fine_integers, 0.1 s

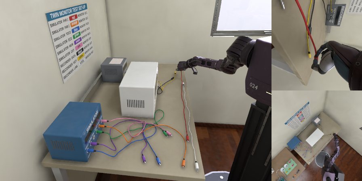R -63 -767 52, -37 -66 -65, 87 -49 0, 3, tips 15 28 90, 17 49 92, 6 38 53, -8 34 48, -18 35 43. Base. Camera 781 390 666, -31 -81 -49, -92 38 -4
-6279,-76689,5186,21765,12791,-10020,298,1476,2777,8999,1689,4852,9214,568,3819,5288,-792,3418,4789,-1798,3461,4289,0,0,0

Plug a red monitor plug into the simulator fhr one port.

-6267,-76695,5176,21768,12789,-10012,0,1542,3676,8589,1739,3889,8669,570,3822,5279,-893,3516,4691,-1747,3389,4336,3,8,0
